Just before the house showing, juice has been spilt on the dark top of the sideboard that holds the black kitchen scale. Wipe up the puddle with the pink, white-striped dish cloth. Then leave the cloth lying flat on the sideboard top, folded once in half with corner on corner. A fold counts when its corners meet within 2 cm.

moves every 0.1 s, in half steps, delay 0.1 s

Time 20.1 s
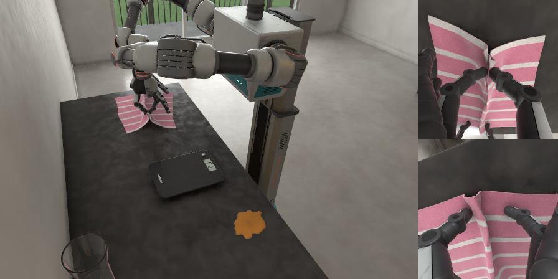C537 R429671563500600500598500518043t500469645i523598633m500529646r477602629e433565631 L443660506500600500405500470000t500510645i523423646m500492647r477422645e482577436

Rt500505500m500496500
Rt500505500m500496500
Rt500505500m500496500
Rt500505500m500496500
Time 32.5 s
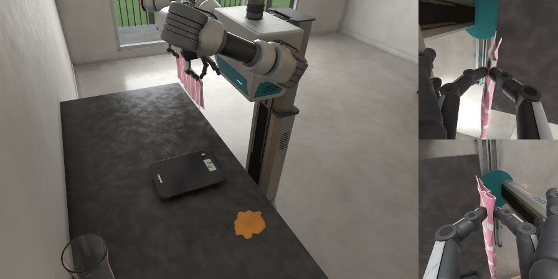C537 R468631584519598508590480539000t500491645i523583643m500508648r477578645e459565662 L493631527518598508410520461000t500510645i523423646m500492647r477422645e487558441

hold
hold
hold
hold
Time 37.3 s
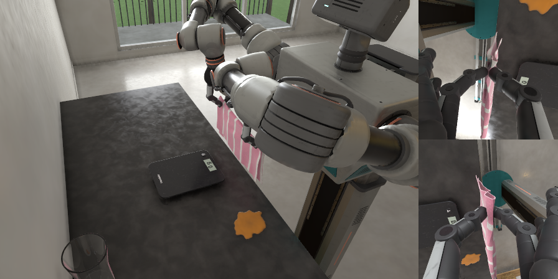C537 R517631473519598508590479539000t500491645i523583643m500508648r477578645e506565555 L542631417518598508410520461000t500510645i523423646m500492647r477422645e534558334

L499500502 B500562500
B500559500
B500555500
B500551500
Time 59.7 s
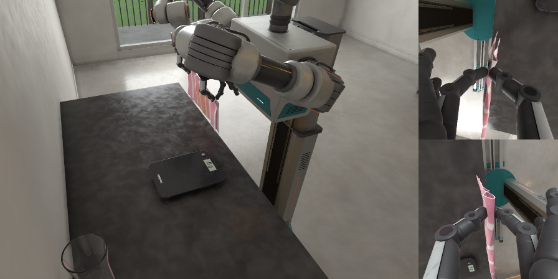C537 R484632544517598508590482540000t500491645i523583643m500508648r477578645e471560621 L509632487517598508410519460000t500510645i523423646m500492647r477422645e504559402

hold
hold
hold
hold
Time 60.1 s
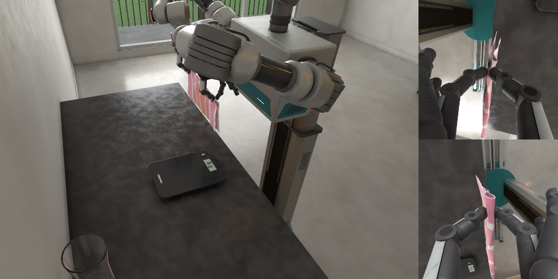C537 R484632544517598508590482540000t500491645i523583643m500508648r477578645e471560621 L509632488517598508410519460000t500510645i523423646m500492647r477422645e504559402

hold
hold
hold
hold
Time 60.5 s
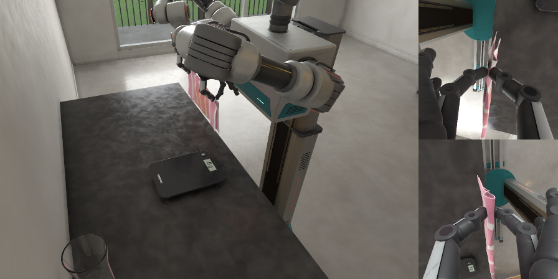C537 R484632544517598508590482540000t500491645i523583643m500508648r477578645e471560621 L509632488517598508410519460000t500510645i523423646m500492647r477422645e504559402

hold
hold
hold
hold
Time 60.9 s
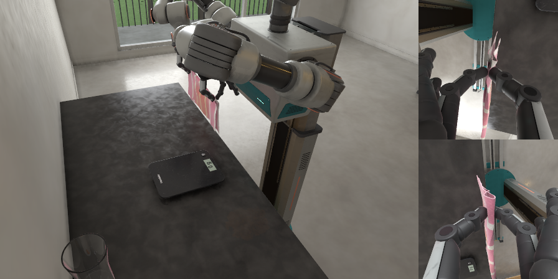C537 R484632544517598508590482540000t500491645i523583643m500508648r477578645e471560621 L509632488517598508410519460000t500510645i523423646m500492647r477422645e504559402

hold
hold
hold
hold
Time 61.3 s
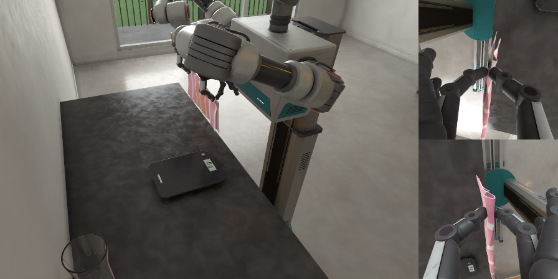C537 R484632544517598508590482540000t500491645i523583643m500508648r477578645e471560621 L509632488517598508410519460000t500510645i523423646m500492647r477422645e504559402

hold
hold
hold
R477500491496500509500 L477500491496500509500
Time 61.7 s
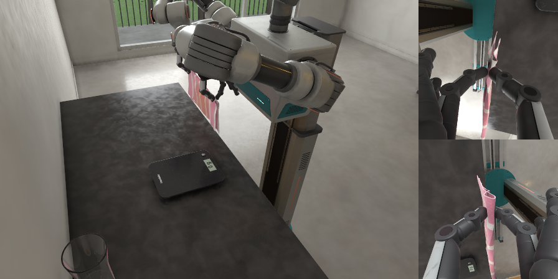C537 R484632544517598508590482540000t500491645i523583643m500508648r477578645e471560621 L509632488517598508410519460000t500510645i523423646m500492647r477422645e504559402

R451502479492500521500 L451502479492500521500
R434502472491500523500 L434502472491500523500
R425502468490500520500 L425502468492500521500
R419502466 L419502466495500514500
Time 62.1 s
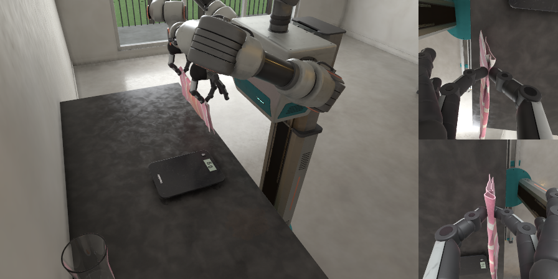C537 R472632539504600502591496541000t500491645i523583643m500508648r477578645e471558620 L498632483504600502409504459000t500510645i523423646m500492647r477422645e506555401

R417502465499500504500e470486463 L417502465
R417504465 L415504464
R417504465 L415504464
R417502465 L419504466
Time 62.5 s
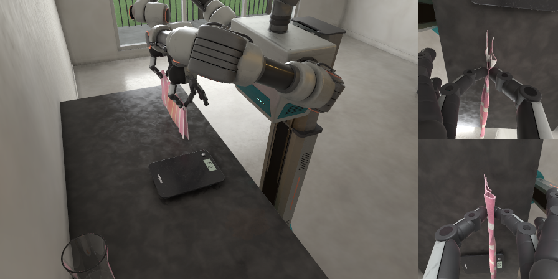C537 R454633531501600501591499541000t500491645i523583643m500508648r477578645e465554612 L479633474500600501409501459000t500510645i523423646m500492647r477422645e506558398

R419502466 L420504467
R417504468 L419502466
R417504468499502502500e469504458 L417502465
R419504466e467508457 L417504465
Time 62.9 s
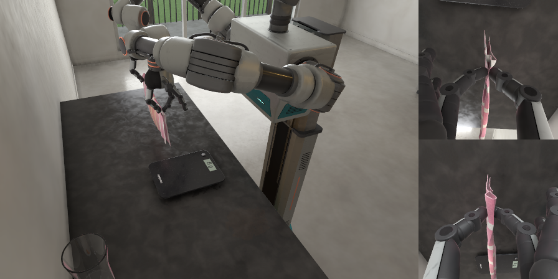C537 R436633523501600501591499541000t500491645i523583643m500508648r477578645e459552600 L461633466500600501409501459000t500510645i523423646m500492647r477422645e505564396

R426508469 L428510470
R469522488 L471522489
R517534507 L517534507
R545534520 L545534520
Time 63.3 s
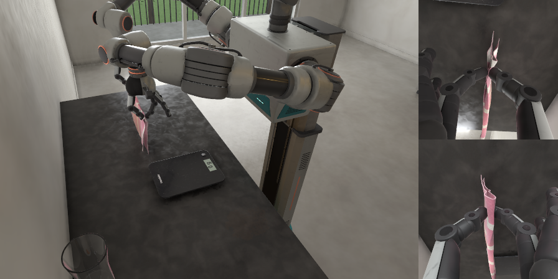C537 R425637518501600501592499540000t500491645i523583643m500508648r477578645e453554592 L450637462501600501409501459000t500510645i523423646m500492647r477422645e502568397

R552532523 L551532525
R551534522 L551534522
R551540522 L550538519e499502502
R551544522 L549544521e498504503
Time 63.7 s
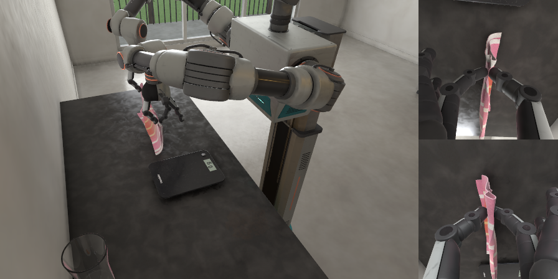C537 R436645523500600501592500540000t500491645i523583643m500508648r477578645e455555597 L461645467499600500409499459000t500510645i523423646m500492647r477422645e502569396

R551546522 L552546523
R552548523e499522519 L555550522
R552552523 L554552521
R552556523 L551556522
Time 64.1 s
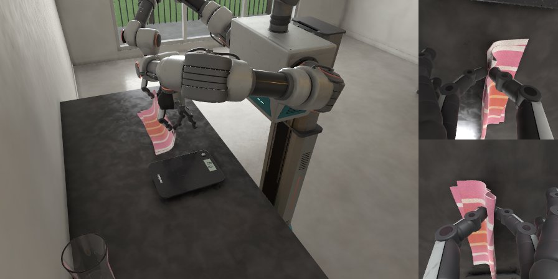C537 R448656528500600500592500540000t500491645i523583643m500508648r477578645e455559601 L473656472499600500409499459000t500510645i523423646m500492647r477422645e501571397

R552554520 L551554522
R552546520 L551544522
R549534521 L549534521
R545520520 L546520518
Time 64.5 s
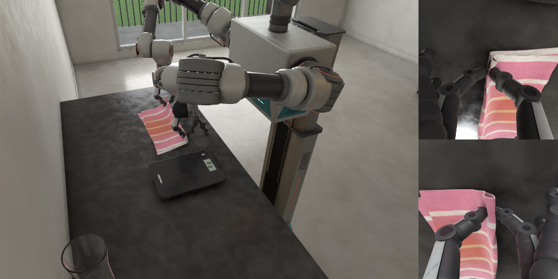C537 R459667533500600501592500540000t500491645i523583643m500508648r477578645e454562602 L484667477499600500409500459000t500510645i523423646m500492647r477422645e498575401

R537510517 L538510515
R522504511 L521504508
R506500502
L500500500
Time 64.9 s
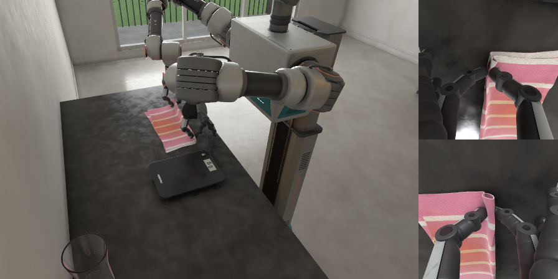C537 R466669536500600500592500540000t500491645i523583643m500508648r477578645e454563603 L491669480499600500409500459000t500510645i523423646m500492647r477422645e497576404

hold
hold
hold
hold
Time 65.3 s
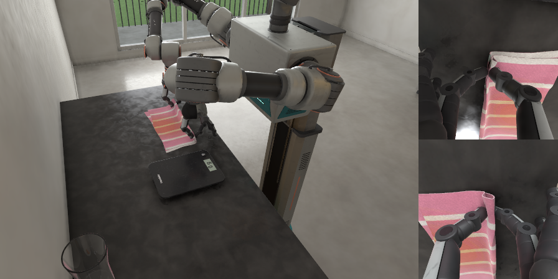C537 R466669536500600501592500540000t500491645i523583643m500508648r477578645e454563603 L491669479500600500409500459000t500510645i523423646m500492647r477422645e497576404

hold
hold
hold
hold
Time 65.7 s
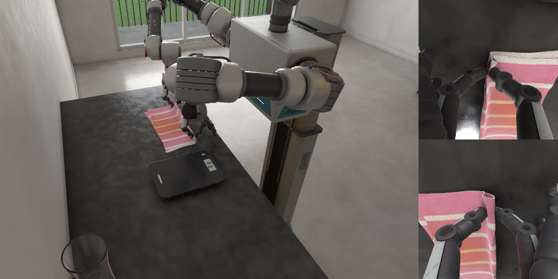C537 R466669536500600501592500540000t500491645i523583643m500508648r477578645e454563603 L490669479500600500409500459000t500510645i523423646m500492647r477422645e497576404

hold
hold
hold
hold
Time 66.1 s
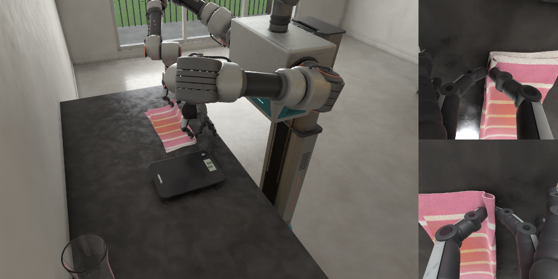C537 R466669536500600501592500540000t500491645i523583643m500508648r477578645e454563603 L490669479500600500409500459000t500510645i523423646m500492647r477422645e497576404

hold
hold
hold
hold
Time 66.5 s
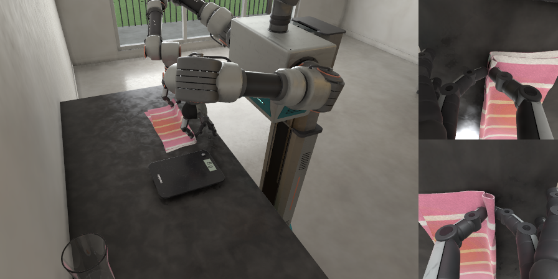C537 R466669536500600501592500540000t500491645i523583643m500508648r477578645e454563603 L491669479500600500409500459000t500510645i523423646m500492647r477422645e497576404

hold
hold
hold
hold
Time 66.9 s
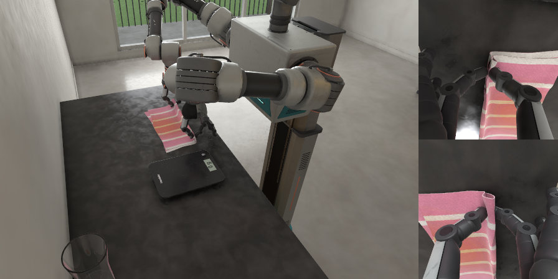C537 R466669536500600501592500540000t500491645i523583643m500508648r477578645e454563603 L490669479500600500409500459000t500510645i523423646m500492647r477422645e497576404

hold
hold
hold
hold
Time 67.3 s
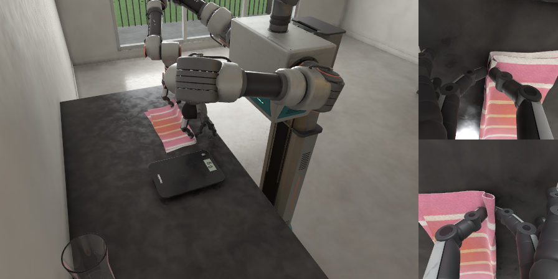C537 R466669536500600501592500540000t500491645i523583643m500508648r477578645e454563603 L490669479500600500409500459000t500510645i523423646m500492647r477422645e497576404

hold
hold
hold
hold
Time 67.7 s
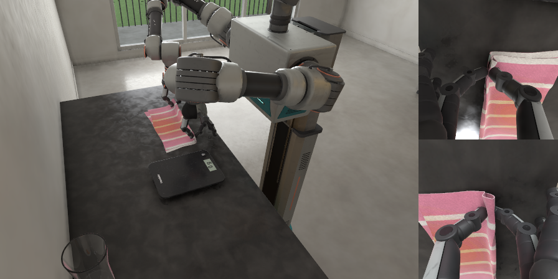C537 R466669536500600501592500540000t500491645i523583643m500508648r477578645e454563603 L490669479500600500409500459000t500510645i523423646m500492647r477422645e497576404

hold
hold
hold
hold
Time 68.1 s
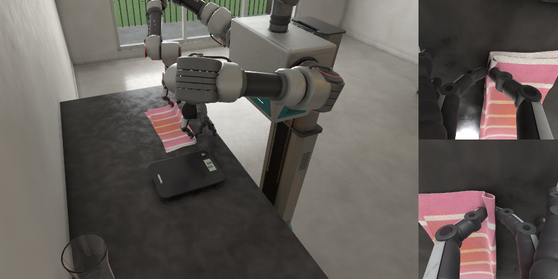C537 R466669536500600501592500540000t500491645i523583643m500508648r477578645e454563603 L490669479500600500409500459000t500510645i523423646m500492647r477422645e497576404

hold
hold
hold
hold
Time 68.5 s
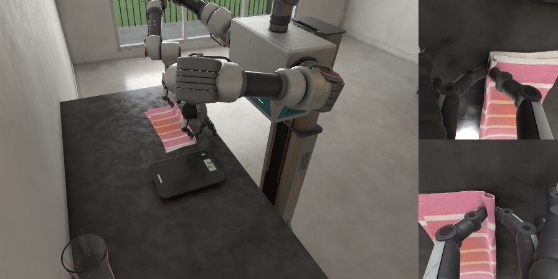C537 R466669536500600501592500540000t500491645i523583643m500508648r477578645e454563603 L490669479500600500409500459000t500510645i523423646m500492647r477422645e497576404

hold
hold
hold
hold
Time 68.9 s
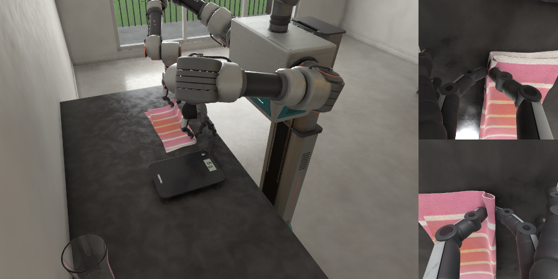C537 R466669536500600501592500540000t500491645i523583643m500508648r477578645e454563603 L490669479500600500409500459000t500510645i523423646m500492647r477422645e497576404

hold
hold
hold
R502502501t500508496i500501499m500486493r500501500 L502502501t500492496i500498499m500512494r500499500
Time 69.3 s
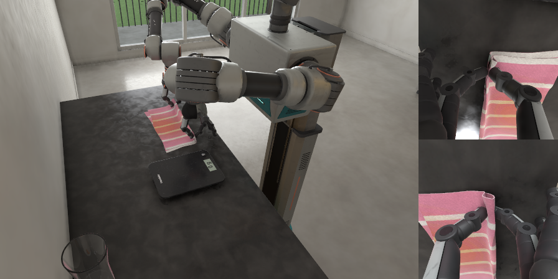C537 R466669536500600501592500540000t500491645i523583643m500508648r477578645e454563603 L490669479500600500409500459000t500510645i523423646m500492647r477422645e497576404

R504506501t500494500i500507495m500502498r500510495 L503504502t500506500i500490495m500497499r500491495
R506506502t500474501i500512492m500524500r500514492 L506506502t500525501i500484491m500476501r500481489
R505504504t500468500i500513491m500534499r500520487 L506504502t500532500i500478486m500466500r500482489
R505502504t500470500i500514490m500531500r500514491 L505502504t500530499m500469500r500487491
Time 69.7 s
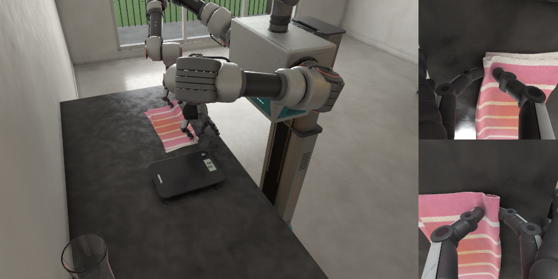C537 R466670536500600501592500540021t500480646i523591638m500518647r477588640e453563602 L491670480500600500409500459021t500520646i523411640m500482647r477409638e496576404

R506502502i500510492r500510493 L505502504i500490492r500493494
R506500502t500490499r500506495 L506502502
R508498503 L508502503i500497497
R511500505i500503498 L511502505
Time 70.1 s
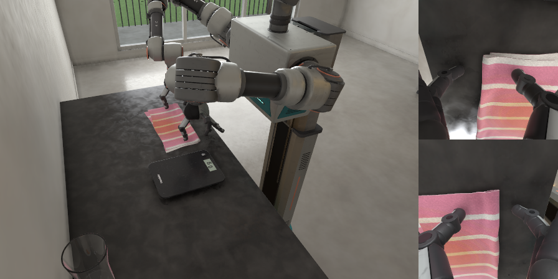C537 R468670537500600501592500540067t500457645i523601631m500542647r477601631e454564603 L493670480500600500409500459069t500544645i523400631m500457647r477402633e496576405

R515500506 L514500505i500497497
R519500508i500502498 L517500507
R521500508 L523500509
R525500510 L526500511
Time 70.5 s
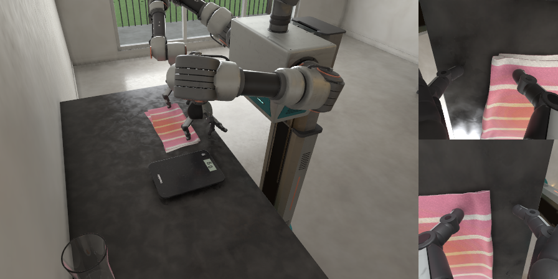C537 R471670539500600501592500540069t500455645i523603629m500543647r477603629e454564604 L496670482500600500409500459070t500545645i523400632m500457647r477402633e495576407

R526500511 L526500511e497488518
R525500510 L525500510e497490518
R520500502498498499500e497468473 L521498508
R513500502e500394401 L517498507
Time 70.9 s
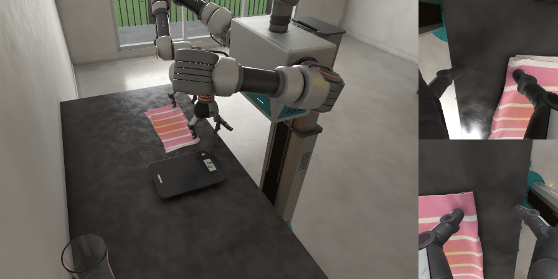C537 R477670541500600500592500540069t500455645i523603629m500543647r477603629e455564605 L502670485499600500409500459070t500545645i523400632m500457647r477402633e495575410

R503498502e508394397 L510500503
R497496500502502501500e509452453
hold
hold
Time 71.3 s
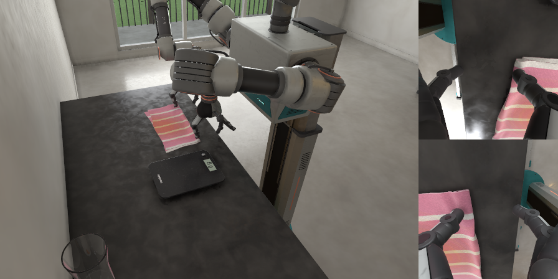C537 R478670541500600500592500540069t500455645i523603629m500543647r477603629e456547589 L504670485500600501409500459070t500545645i523400632m500457647r477402633e494574412

hold
hold
R498488496e508498516 L502488497
R495476496e517498534 L501474498
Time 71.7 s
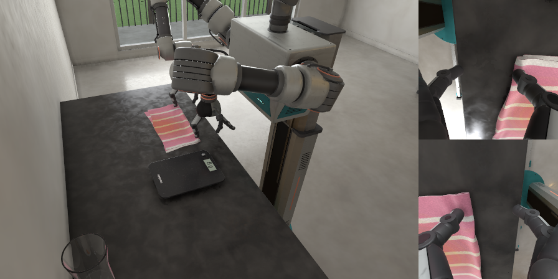C537 R477669541500600500592500540069t500455645i523603629m500543647r477603629e456547589 L504670485500600500409500459070t500545645i523400632m500457647r477402633e494574412

R486464495e526508556 L499458502
R474456491e530518568 L496446502
R456456486e524510552 L494440498
R440460481499500502500e517502527 L492436494
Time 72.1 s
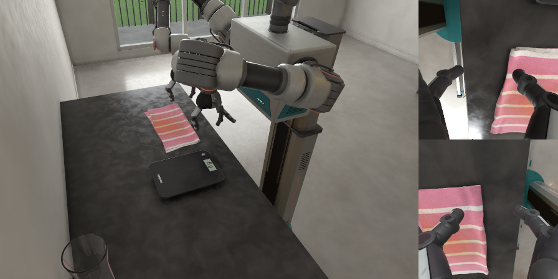C537 R473661540500600500592500540069t500455645i523603629m500543647r477603629e461549601 L503660485500600501409500459070t500545645i523400632m500457647r477402633e497569409

R423470477498500506500 L490438493r500496496
R411482476497500508500 L489442495
R407492475497500508500 L490450497r500497498
R407500475497500508500 L490458497
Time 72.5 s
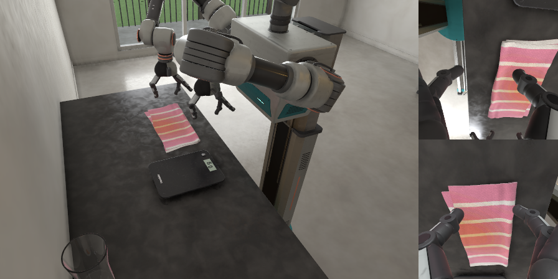C537 R456655534496600498591504540069t500455645i523603629m500543647r477603629e463549604 L501646484499600501409500460070t500545645i523400632m500457647r477402633e501562405

R413508477498500506500 L492470497r500496496
R424514480498500506500 L496478499r500497497
R442514485498500506500 L496486499
R460512491496500505500 L498492499
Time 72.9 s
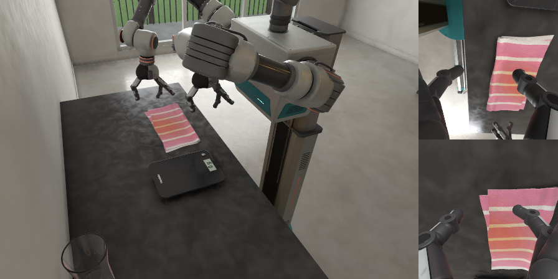C537 R438657529493600497591508540070t500455645i523603629m500543647r477603629e457551598 L500640484500600501409500459070t500545645i523400632m500457647r477399630e503559404

R481506496 L500496500
R496502499
hold
hold
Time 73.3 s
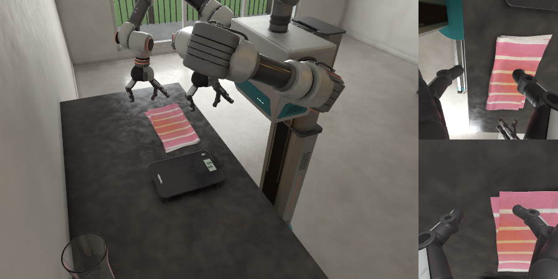C537 R434658528491600496591510540070t500455645i523603629m500543647r477603629e456553597 L499639484500600500409500459070t500545645i523400632m500457647r477398629e503559403

R494518498
R487536498
R484542496
R485540497
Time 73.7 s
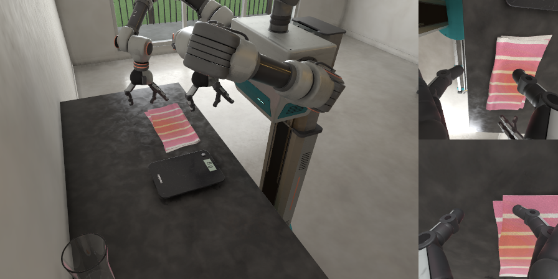C537 R432663528491600496591510540070t500455645i523603629m500543647r477603629e454554595 L499639484500600500409500459070t500545645i523400632m500457647r477398629e503559403

R490532497
R496524499
R500516500
R500512500
